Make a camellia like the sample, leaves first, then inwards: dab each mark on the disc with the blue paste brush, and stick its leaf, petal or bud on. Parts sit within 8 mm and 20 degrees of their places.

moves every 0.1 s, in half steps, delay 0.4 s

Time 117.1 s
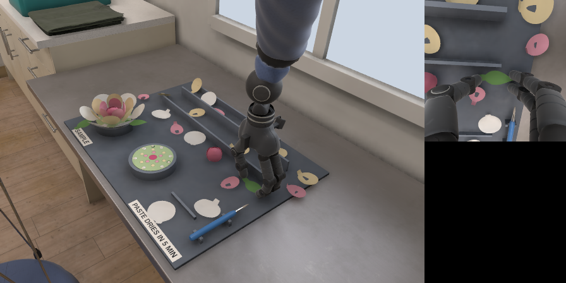C537 R530648411501600498561498420055t500461676i515538678m485538678e516489332

R497498499t500505500i500495500m500495500
Rt500505500i500495500m500496500
Rt500499500i500495500
Rt500501500i500499500m500499500
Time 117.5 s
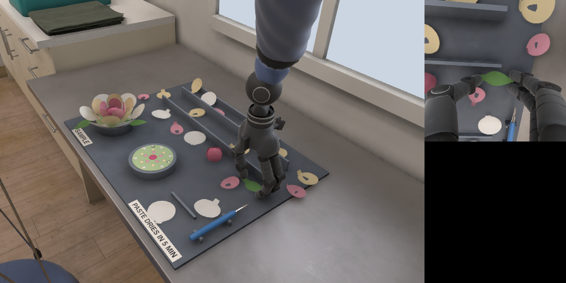C537 R530649411501600499561498421053t500462676i515537678m485537678e516489332

Rt500504499i500499499m500498499
Rt500505499i500499499
hold
Rm500499500
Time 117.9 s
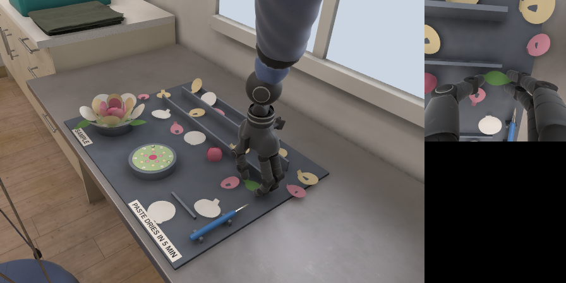C537 R530649411501600499561498420042t500467677i515531678m485530678e516489332

R497498499
R497494499
R497490499
R497486499
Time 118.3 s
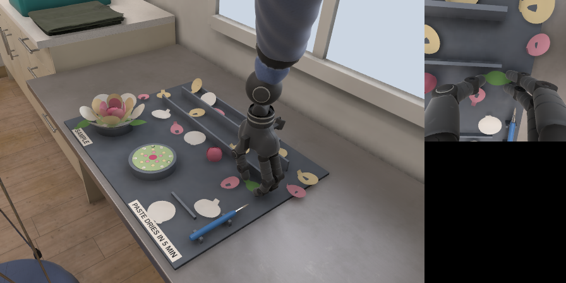C537 R530649411501600499561498420038t500469676i515530677m485529677e516489332

R498480501
R498472501
R497462499
R497454499
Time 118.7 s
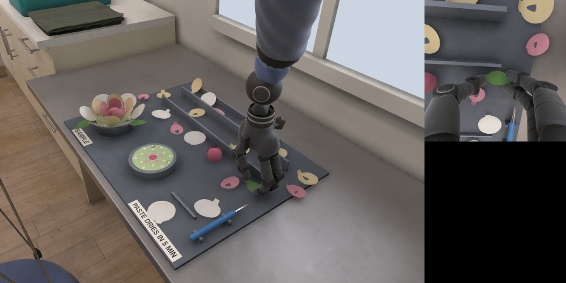C537 R530648411501600499561498420036t500471676i515530677m485528677e516489332

R496452500
R496450500
R498460501
R498480501
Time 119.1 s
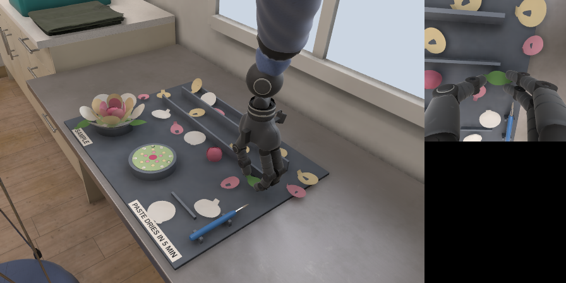C537 R530643411502600499561498420036t500471676i515530677m485528677e515487329

hold
R497498499
hold
R486492502500496500500
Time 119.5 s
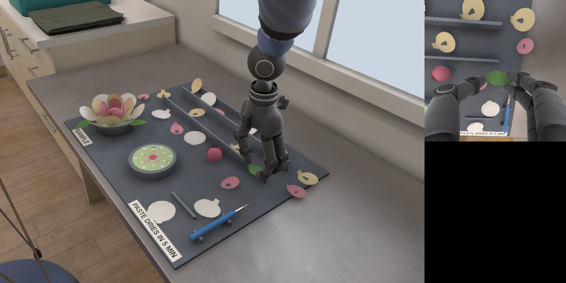C537 R530634411502600499561498420036t500471676i515530677m485528677e514483325

R464486508500490500500
R437486515498482501500
R413492520497474499500e507504517
R400498526497468499500
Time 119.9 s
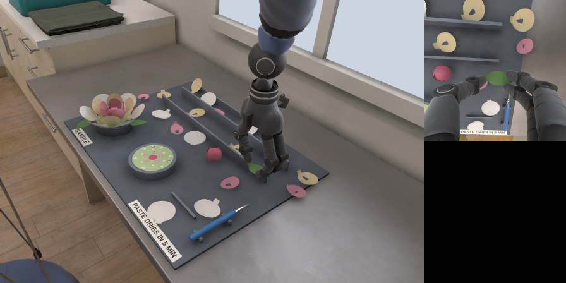C537 R530634411502600499561498420036t500471676i515530677m485528677e514483325

R397502527500468500500
R398506525498468501500
R400506524498470501500
R404508524498470501500
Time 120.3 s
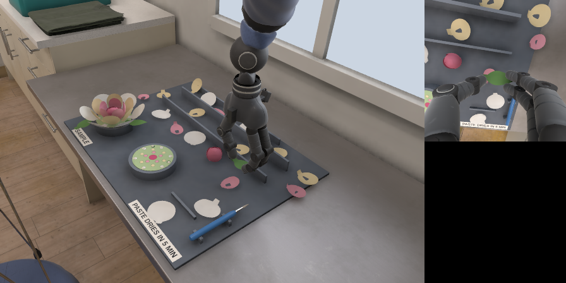C537 R518632413502600498570497429036t500471676i515530677m485528677e515483326

R415510520498474501500e511522539
R429510516499480503500e509518533
R449508512501486502500e505512524
R467506505500490500500e502510514
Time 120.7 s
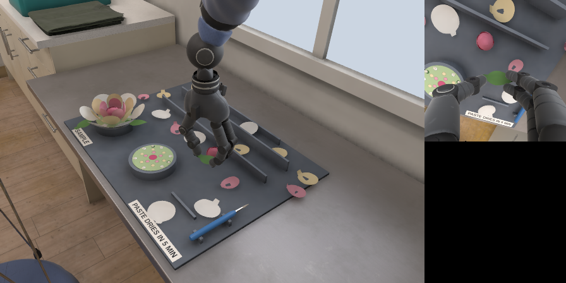C537 R497633419503600498585496447036t500471676i515530677m485528677e517487333

R484504502
hold
hold
hold
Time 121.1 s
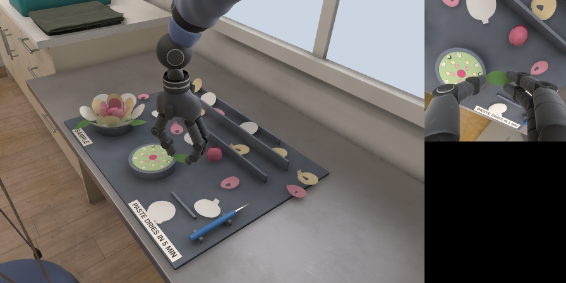C537 R483636422503600497592496461036t500471676i515530677m485528677e518492341

hold
R501508502
R503520501502500499500
R503520501
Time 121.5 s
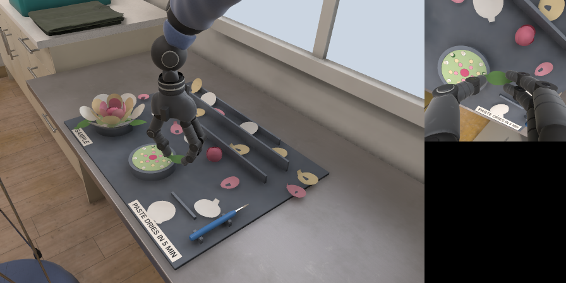C537 R481637422503600497593496463036t500471676i515530677m485528677e519493342

R500512500
R498506501
R496502500
hold
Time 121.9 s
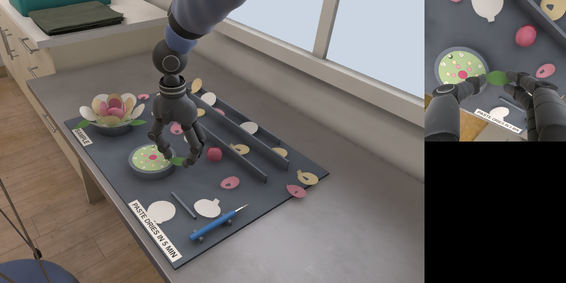C537 R481639423503600498593496463036t500471676i515530677m485528677e519494342

hold
hold
hold
R497498499
